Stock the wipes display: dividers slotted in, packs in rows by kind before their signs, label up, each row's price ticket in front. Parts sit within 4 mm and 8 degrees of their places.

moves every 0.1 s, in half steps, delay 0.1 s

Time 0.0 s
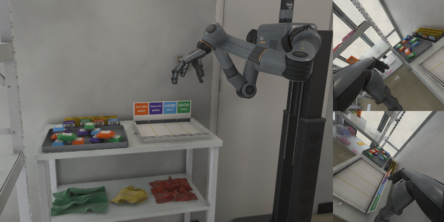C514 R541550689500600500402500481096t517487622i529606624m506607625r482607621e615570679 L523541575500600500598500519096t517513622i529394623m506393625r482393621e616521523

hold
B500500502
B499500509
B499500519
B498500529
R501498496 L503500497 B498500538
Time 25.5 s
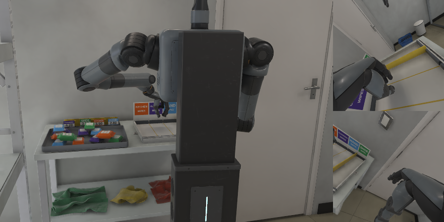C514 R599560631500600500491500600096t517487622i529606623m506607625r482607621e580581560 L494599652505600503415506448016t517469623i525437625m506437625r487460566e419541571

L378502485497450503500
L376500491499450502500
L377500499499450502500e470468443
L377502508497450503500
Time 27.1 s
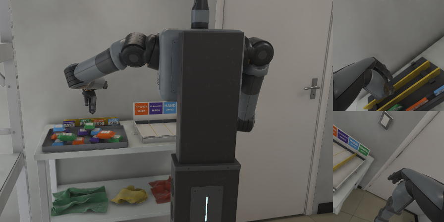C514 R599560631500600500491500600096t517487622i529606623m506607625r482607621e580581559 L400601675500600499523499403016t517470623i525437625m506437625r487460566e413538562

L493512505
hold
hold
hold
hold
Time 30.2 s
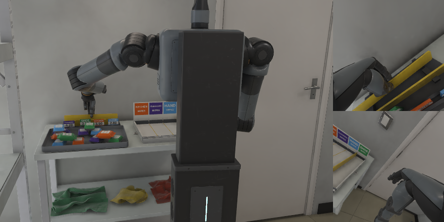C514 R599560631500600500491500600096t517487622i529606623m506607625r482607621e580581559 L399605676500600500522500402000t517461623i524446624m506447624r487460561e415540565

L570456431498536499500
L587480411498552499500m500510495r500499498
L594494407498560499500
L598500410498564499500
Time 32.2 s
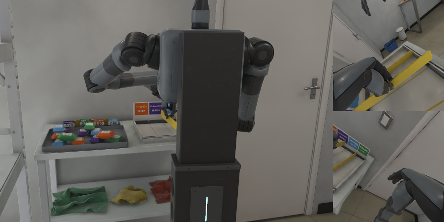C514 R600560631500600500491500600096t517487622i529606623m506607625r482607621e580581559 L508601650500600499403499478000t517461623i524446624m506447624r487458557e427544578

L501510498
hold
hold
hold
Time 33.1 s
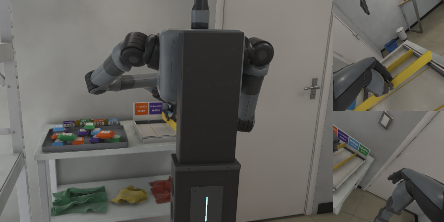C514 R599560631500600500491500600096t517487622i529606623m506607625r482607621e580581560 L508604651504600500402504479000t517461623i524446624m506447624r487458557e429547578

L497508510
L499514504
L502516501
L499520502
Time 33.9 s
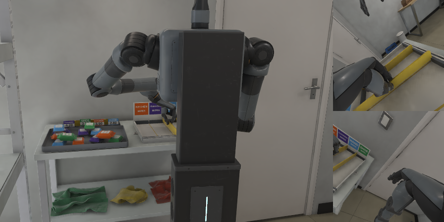C514 R599560631500600500491500600096t517487622i529606623m506607625r482607621e580581559 L508611652508600501402508482000t517461623i524446624m506447624r486457557e431549578

hold
hold
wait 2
Lt501490497i500506498m500505498
L499498502t500499500i500501500m500501500
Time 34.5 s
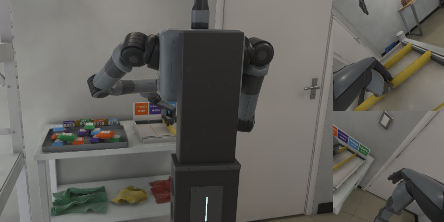C514 R599560631500600500491500600096t517487622i529606623m506607625r482607621e580581560 L508612652508600501402508482000t517461623i524446624m506447624r486457556e431550578

L499496502t500501500i500499500m500499500
L499494502t500501500i500498500m500498500
L500482500t500502499i500498499m500498499
L497468500500498500500i500497500m500497500
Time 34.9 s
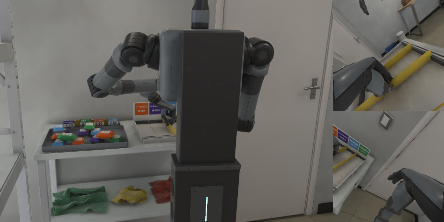C514 R599560631500600500491500600096t517487622i529606623m506607625r482607621e580581560 L508611652508600501402508482003t517464623i524444625m506445625r486457556e431549578

L476454498500494500500t500506500i501494500m500493500r500501504
L448448492499488502500r500503506
L414460487499472502500t500504501i500496500r500502507e437466451
L388478486499456502500m500498500r500501506
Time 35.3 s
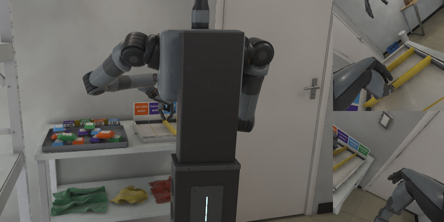C514 R600560631500600500491500600096t517487622i529606623m506607625r482607621e580581560 L503602652507600502403508477013t517468623i525439624m506439624r487458559e425546575

L378494485499446502500i500499500r500500504
L380500486497440503500r500500503
L380502492497438503500
L382500499497438503500
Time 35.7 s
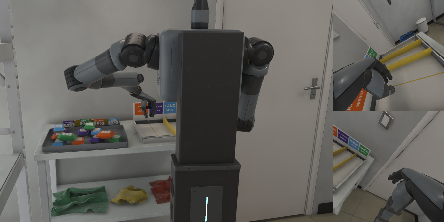C514 R599560631500600500491500600096t517487622i529606623m506607625r482607621e580581560 L474599649505600503422505438016t517470624i525437624m506437624r487460566e409537555

L381500506497438503500
L380500513497438503500
L381500522497438503500
L383502531497438503500
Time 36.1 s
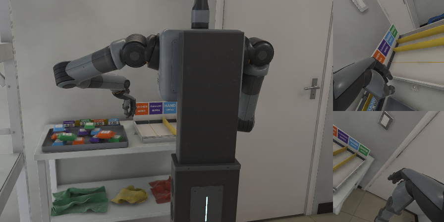C514 R599560631500600500491500600096t517487622i529606623m506607625r482607621e580581560 L452599651502600503453503412016t517470624i525437624m506437624r487459566e406534547

L387502540499438502500
L389500547499440502500
L390500548497444503500
L397500549499452502500
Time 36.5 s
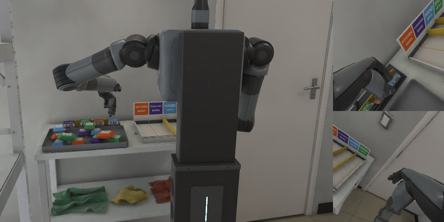C514 R599560631500600500491500600096t517487622i529606623m506607625r482607621e580581559 L427599658501600501497501400016t517470624i525437624m506437624r487459566e407537546

L412506541499468502500
L432512533499482502500
L458518522
L480520511500498500500
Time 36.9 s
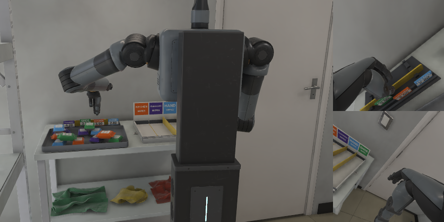C514 R599560631500600500491500600096t517487622i529606623m506607625r482607621e580581559 L407601667500600500522500403016t517470624i525437624m506437624r487459566e410540554

L492512503
hold
L500500500
hold
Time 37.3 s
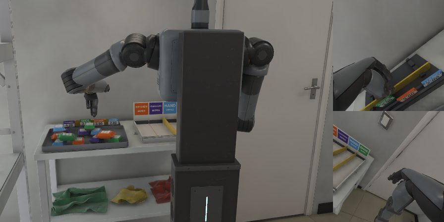C514 R599560631500600500491500600096t517487622i529606623m506607625r482607621e580581559 L404603669500600500523500403016t517470624i525437624m506437624r487459566e412541556

hold
L499516502
L496530502
L496534502
L496528502
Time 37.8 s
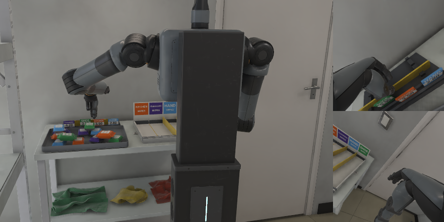C514 R599560631500600500491500600096t517487622i529606623m506607625r482607621e580581559 L404607669500600500523500403016t517470624i525437624m506437624r487459566e413543557

L500524500501500498500
L498520499
hold
L500504500
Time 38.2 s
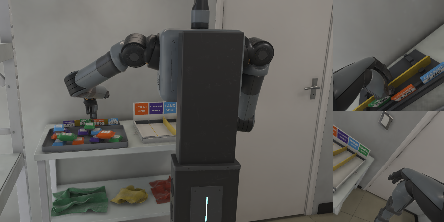C514 R599560631500600500491500600096t517487622i529606623m506607625r482607621e580581559 L403612669501600500523500403016t517470624i525437624m506437624r487459566e414545557

hold
hold
hold
Lt500494500i500504500m500505500
hold
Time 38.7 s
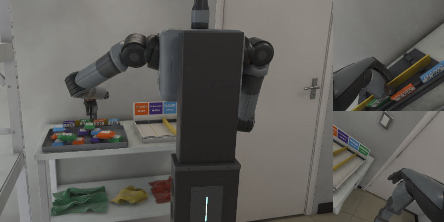C514 R599560631500600500491500600096t517487622i529606623m506607625r482607621e580581559 L403613669501600500523500403016t517469624i525437624m506437624r487459566e415545557

Lt500494500i500505500m500505500
Lt500495500i500505500m500505500
Lt500495500i500505500m500505500
Lt500499500i500505500m500505500
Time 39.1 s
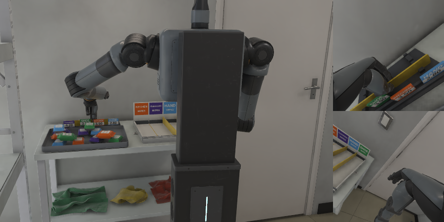C514 R599560631500600500491500600096t517487622i529606623m506607625r482607621e580581559 L403613669501600500523500403003t517463624i524443625m506444625r487459566e415545557

L500490500t500498499m500501500
L500474500t501489496i500503498m500504497r500500499
L501450498t502479492i500506496m500507495r500500497
L507426495500504500500t503474489i499510495m500511494e475462486
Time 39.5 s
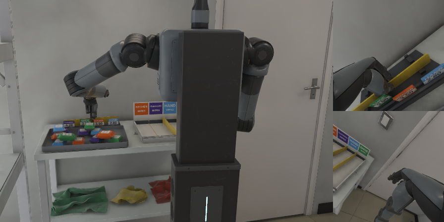C514 R599560631500600500491500600096t517487622i529606623m506607625r482607621e580581559 L403609669501600500523500403000t517462624i524445624m506445624r487459566e414544557

L522424477500518500500t503477491r500500497
L552442449500536500500t503478491i499512496r500500497
L571468429498550499500
L577486423498558499500r500500497
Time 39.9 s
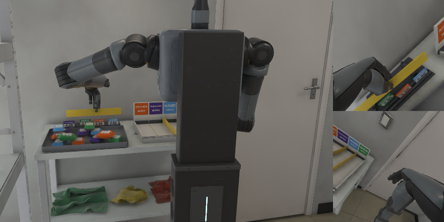C514 R599560631500600500491500600096t517487622i529606623m506607625r482607621e580581560 L411595662500600500505500400000t516460623i524445624m506445624r487459562e407535550

L575496428498562499500
L577498432498564499500r500499497
L580500437498564499500
L584500443498562499500
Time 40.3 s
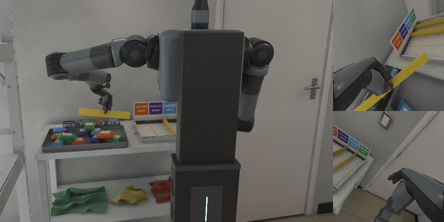C514 R599560631500600500491500600096t517487622i529606623m506607625r482607621e580581560 L427594647500600500461500408000t516460623i524445625m506446624r487459559e403525540

L589500452498562499500i499512495r500499498
L594500462498562499500
L599500474498562499500
L601500487498562499500
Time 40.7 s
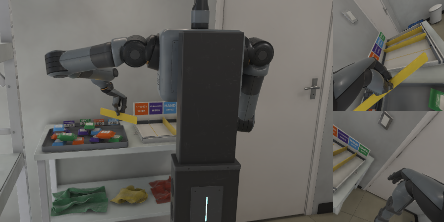C514 R599560631500600500491500600096t517487622i529606623m506607625r482607621e580581560 L446594637499600500424499435000t516460623i524445625m506446624r486458557e402524539

L607500502501560498500
L613500516500554497500
L615502525498540499500
L613506529500520500500
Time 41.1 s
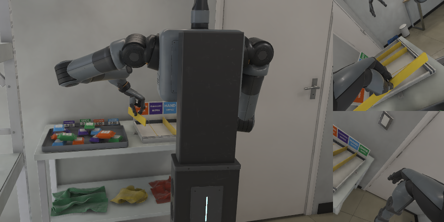C514 R599560631500600500491500600096t517487622i529606623m506607625r482607621e580581560 L472594639500600500403500474000t516460623i524445625m506446624r486458556e410537556

L597518523
L571534516
L542540510e523522522
L517536504
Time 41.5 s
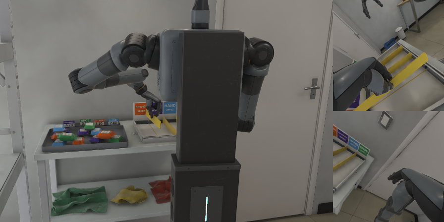C514 R600560631500600500491500600096t517487622i529606623m506607625r482607621e580581560 L488599642500600500403500477000t516460623i524445625m506446624r486458556e416543564

L503524500
L498512499500500500500
hold
hold
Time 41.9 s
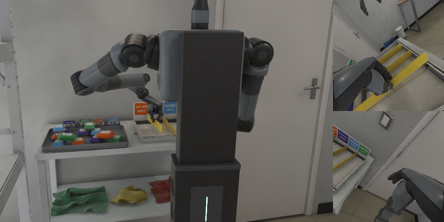C514 R599560631500600500491500600096t517487622i529606623m506607625r482607621e580581560 L489604643500600500403500476000t516460623i524445625m506446624r486458556e418545565

hold
L500498500
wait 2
L496500505505508491500
L493502508507512485500
L493508508505508488500
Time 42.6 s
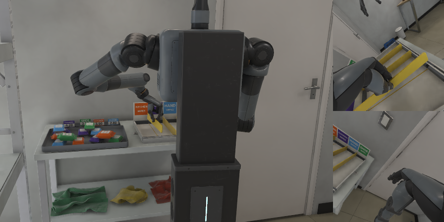C514 R599560631500600500491500600096t517487622i529606623m506607625r482607621e580581560 L489603643502600501402502479000t516460623i524445625m506446624r486458556e418545565

L496510507501504496500
L500514503
L502516501
L500520500
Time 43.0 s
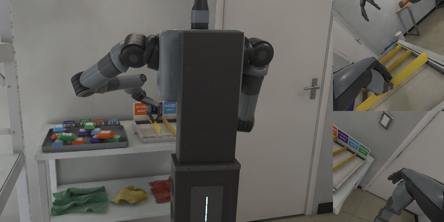C514 R599560631500600500491500600096t517487622i529606623m506607625r482607621e580581560 L488606644507600503402508483000t517460623i524445625m506446624r486458556e418546565

L500522500
L500520500
L500518500
hold
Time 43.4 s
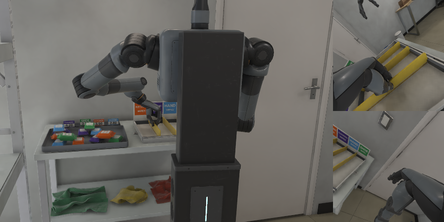C514 R599560631500600500491500600096t517487622i529606623m506607625r482607621e580581560 L488610644507600503402508483000t517460623i524445625m506446624r486458556e420548565

L499504502
hold
hold
hold
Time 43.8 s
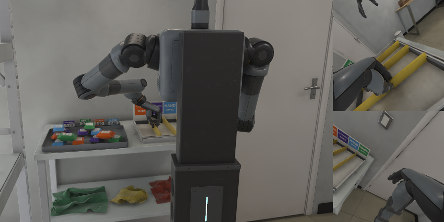C514 R599560631500600500491500600096t517487622i529606623m506607625r482607621e580581560 L488612644507600503402508483000t517460623i524445625m506446624r486458556e420549565

Lt502489496i499506497m500505497
L500498500t501500500i500501500m500501500
L500496500t500501500i500499500m500499500
L500494500t500501500i500498500m500498500
L500480500t500501500i500498500m500498500
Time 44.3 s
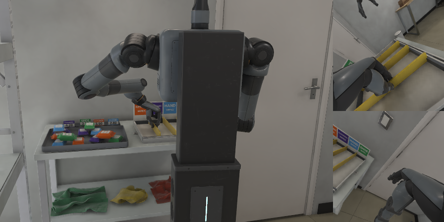C514 R599560631500600500491500600096t517487622i529606623m506607625r482607621e580581560 L488611644507600503402507483002t517462624i524443625m506444625r486458556e420548565

L494466498500498500500t500502500i500497500m500497500
L469456481500488500500t500509500i501492500m500492500r500501504
L439456461499476502500t500514500i501487500m500487500r500502506
L414470444499458502500t500517500i502484500m500483500r500502507
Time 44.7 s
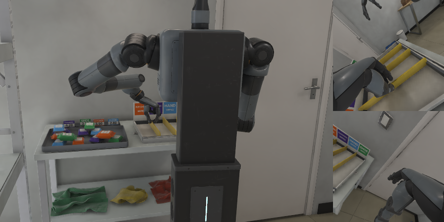C514 R600560632500600500491500600096t517487622i529606623m506607625r482607621e580581560 L484604642507600503403507477013t517467624i525438625m506439625r487458558e416545562

L402486436499444502500t500518500i502483500m500482500r500501506
L399496434499436502500t500518500i502482500m500482500r500500504
L403500438497434503500t500519500i502482500m500482500r500500503
L406502440496436502500t500518500i502484500m500484500
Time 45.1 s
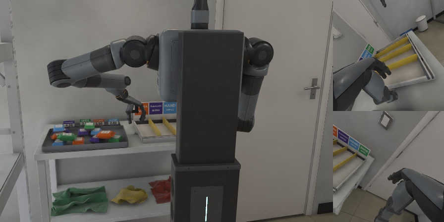C514 R599560631500600500491500600096t517487622i529606623m506607625r482607621e580581560 L460601627503600504425505434062t517492624i527413625m506414625r487460566e403528533

L408500442497436500500
L412500443499440502500
L418502445496442502500
L412504446496440502500
